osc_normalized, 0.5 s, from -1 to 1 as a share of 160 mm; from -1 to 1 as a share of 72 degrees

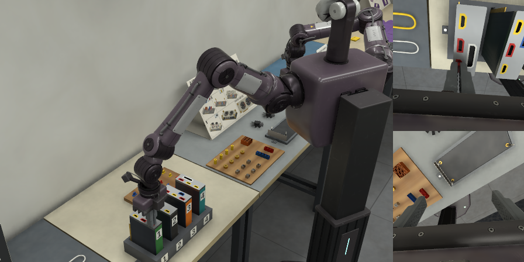R 475 -157 238, 0 0 -100, 0 -100 0, 110. L 13 689 181, 0 0 -100, 47 -88 0, 3. Base. Camera -1051 1032 1221, 77 -36 -53, -42 -91 0

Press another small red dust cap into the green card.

[0.000, -0.003, -0.001, 0.000, 0.000, 0.000, -1.00, 0.005, -0.006, 0.065, -0.001, 0.001, 0.003, 0.82, 0.000, 0.000, 0.000]
